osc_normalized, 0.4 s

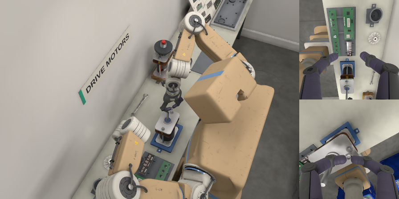R 275 -138 205, -1 0 -100, -56 -83 0, 7, tips 0 -13 129, 0 11 131. L 296 218 316, 0 0 -100, 100 1 0, 46, tips 0 31 146, 0 -31 146. Base. Camera 3 551 1388, 28 -48 -83, -89 -45 -4

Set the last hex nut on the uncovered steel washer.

[0.000, -0.009, -0.098, 0.000, 0.000, 0.000, 1.00, 0.000, 0.000, 0.000, 0.000, 0.000, 0.000, 0.000, 0.000, 0.000, 0.000, 0.000, 0.000, 0.27, 0.000, 0.000, 0.000, 0.000, 0.000, 0.000, 0.000, 0.000, 0.000]
